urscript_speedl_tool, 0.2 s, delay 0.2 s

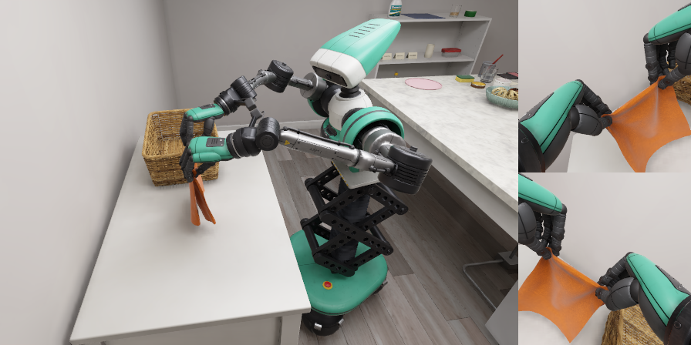R -187 437 769, -34 88 -33, -82 -45 -36, 0, tips 17 37 123, 22 50 126, 4 45 124, -13 47 122, -28 49 109. L -160 435 648, -45 88 14, 89 45 4, 0, tips 14 -38 124, 19 -51 126, 4 -48 125, -13 -47 122, -28 -49 109. Camera 634, 0 56 83, 100 -1 0

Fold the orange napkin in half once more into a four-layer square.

speedl(in_tool([0.000, 0.000, 0.000, 0.00, 0.00, 0.00]), a=5) # right
rq_move(255) # right
set_thumb([0.000, 0.000, 0.000]) # right
set_index([0.000, 0.000, 0.000]) # right
set_middle([0.000, 0.000, 0.000]) # right
set_ring([0.000, 0.000, 0.000]) # right
set_little([0.000, 0.000, 0.000]) # right
speedl(in_tool([0.000, 0.000, 0.000, 0.00, 0.00, 0.00]), a=5) # left
rq_move(255) # left
set_thumb([0.000, 0.000, 0.000]) # left
set_index([0.000, 0.000, 0.000]) # left
set_middle([0.000, 0.000, 0.000]) # left
set_ring([0.000, 0.000, 0.000]) # left
set_little([0.000, 0.000, 0.000]) # left
